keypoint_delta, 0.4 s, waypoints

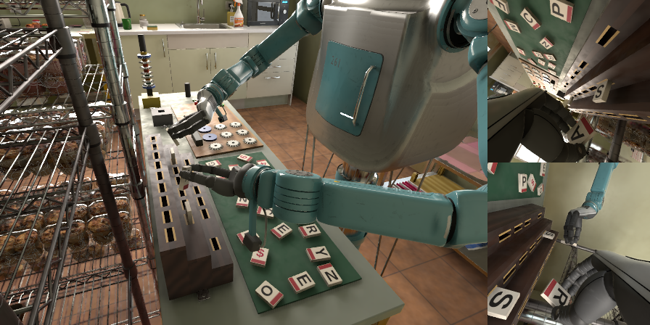R -162 303 617, -81 39 -43, 37 -23 -90, 28, tips 15 23 125, 21 66 125, 4 66 125. L -93 309 443, -98 -7 20, -14 -49 -86, 28, tips 15 -23 124, 21 -66 126, 4 -66 126. Base. Camera 501, 1 53 85, 100 -3 0

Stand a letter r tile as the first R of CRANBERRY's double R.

R492536492485438493476450518t499506498i501497499m500499499 L483513524506494457488464438t500495500i500504499m500501500 B500500500
